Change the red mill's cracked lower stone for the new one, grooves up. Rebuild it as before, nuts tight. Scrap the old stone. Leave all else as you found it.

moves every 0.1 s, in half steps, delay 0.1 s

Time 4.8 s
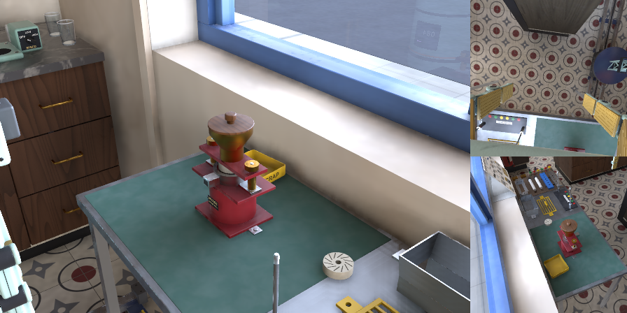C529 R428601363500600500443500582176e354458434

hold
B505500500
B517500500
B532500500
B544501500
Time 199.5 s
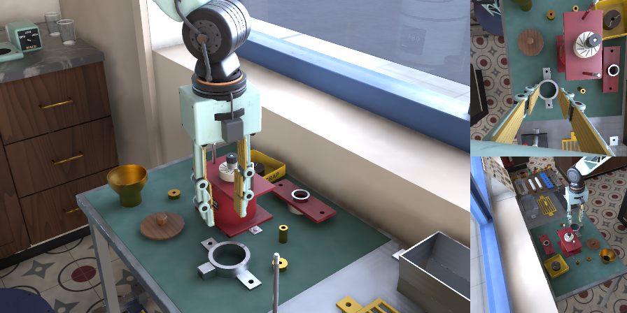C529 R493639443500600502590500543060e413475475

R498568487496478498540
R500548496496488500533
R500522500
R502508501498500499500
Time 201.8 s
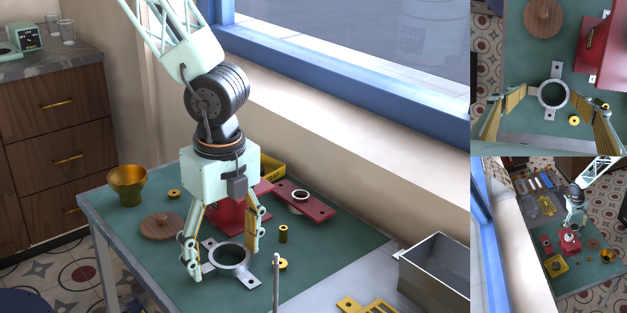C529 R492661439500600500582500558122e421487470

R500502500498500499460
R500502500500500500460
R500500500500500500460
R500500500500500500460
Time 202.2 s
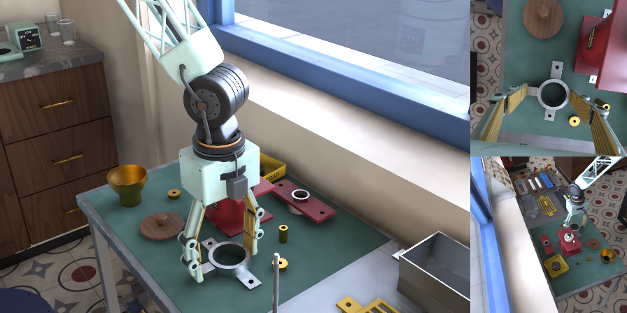C529 R492662439500600500582500558109e421488470

R500500500500500500490
R500500500500500500490
R500500500500500500490
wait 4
R500480500
R499456502
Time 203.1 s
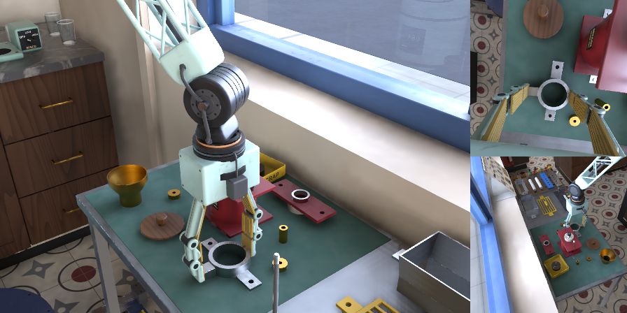C529 R492662439500600500581500558108e421488470

R500420504
R501394510
R501378519
R501376528
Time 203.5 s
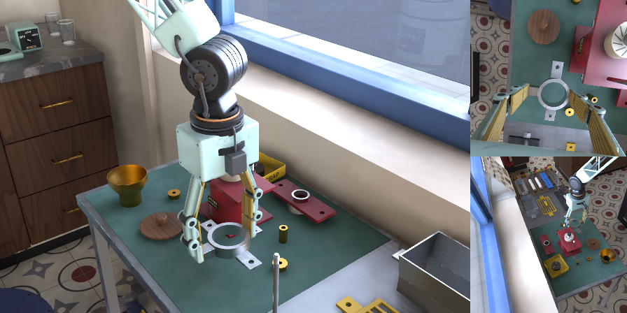C529 R492647440501600500582500558108e415478473

R502382542
R504388559
R505404578
R507424595
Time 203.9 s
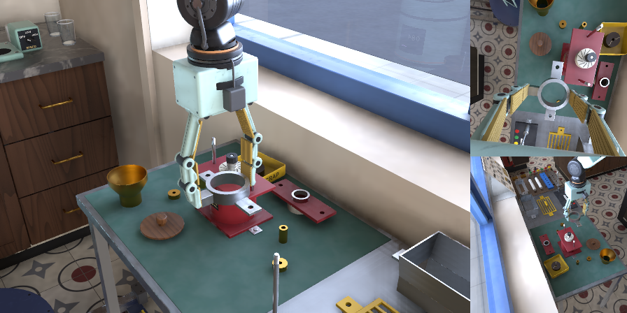C529 R492622448501600499582500558108e405464482

R507454611
R506480618
R506512601
R504530575
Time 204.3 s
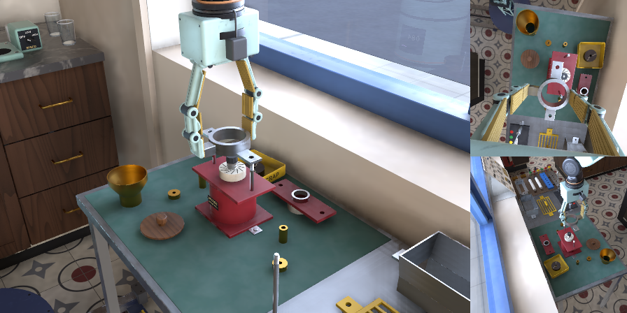C529 R493611470500600498582501558108e401457496

R503540540
R501536514
R500530500
R501522498
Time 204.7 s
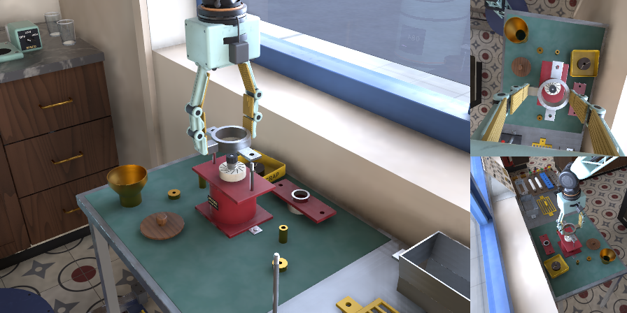C529 R494618481500600499581501558108e404459501

R500512500
hold
hold
hold
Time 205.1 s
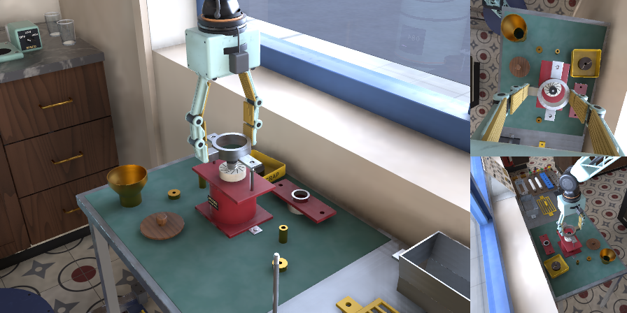C529 R494621481500600500581500558108e406460500

R500516500
R500534500
R500550500
R500552500
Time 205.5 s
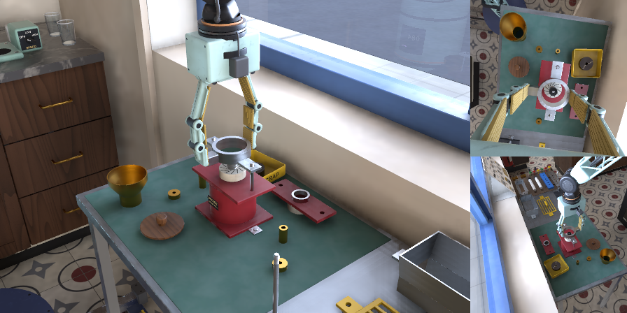C529 R494625481500600500581500558108e408462500

R500546500
R500538500
R500524500
R500512500500500500514
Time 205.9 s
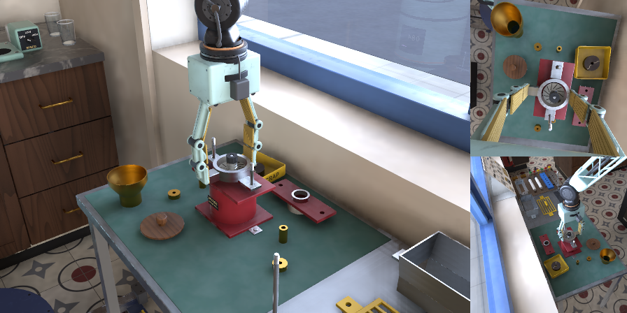C529 R494635481500600500581500558108e412467498

R500504500500500500500
hold
hold
hold
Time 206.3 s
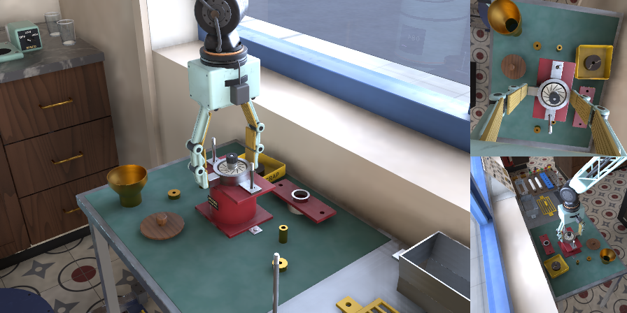C529 R494637481500600500581500558122e413468498

hold
R500482500
R500462500
R508436493
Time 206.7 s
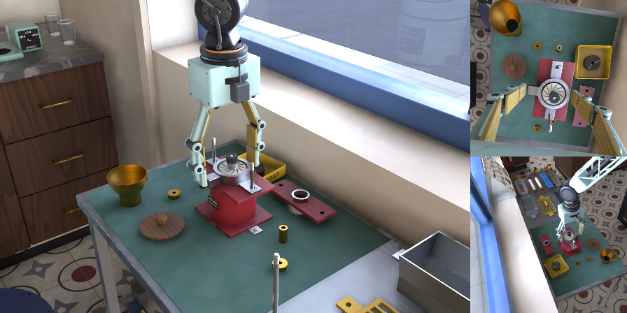C529 R494634481500600500581500558122e413467498

R521424482
R543426464
R562438450
R579466436
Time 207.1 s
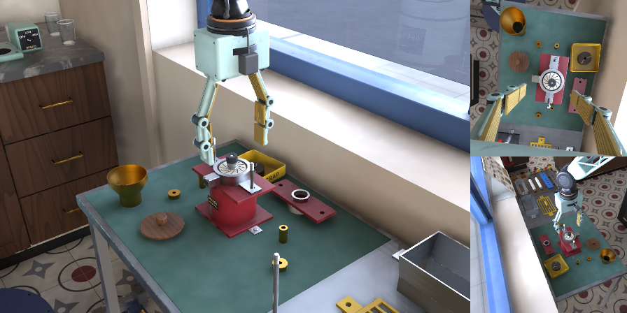C529 R500619476500600500581500558122e408463498

R583496432500500500460
R579532436498500499460
R567560445499500497460
R550588459497500496460
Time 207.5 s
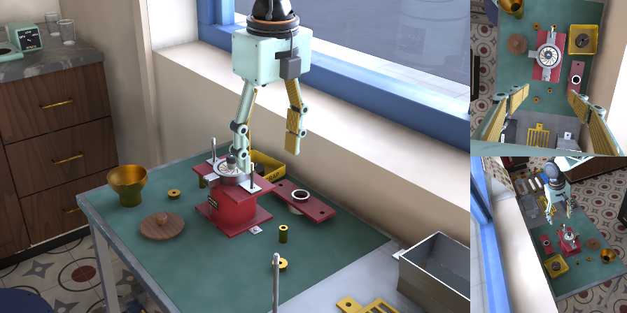C529 R516620463498600500581501558102e418474491

R534608471497500496460
R517612486497500496460
R506600494498500495464
R500574500
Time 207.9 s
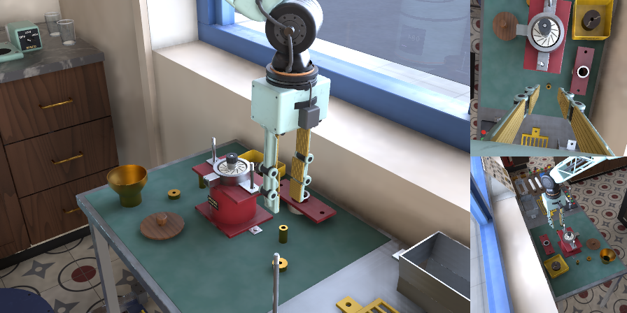C529 R523641458498600500581501558045e429490485

R497550501
R498526499
R500512500
hold
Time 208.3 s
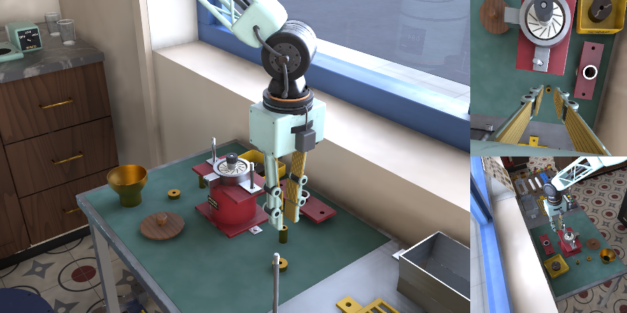C529 R522650457500600500581500558030e432495484

hold
hold
R500516500
R501530498
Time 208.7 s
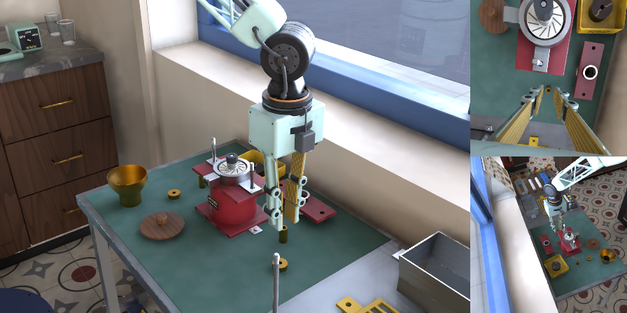C529 R522651458500600500581500558030e432495484

R501540498
R500534500
R499522502
R500510500
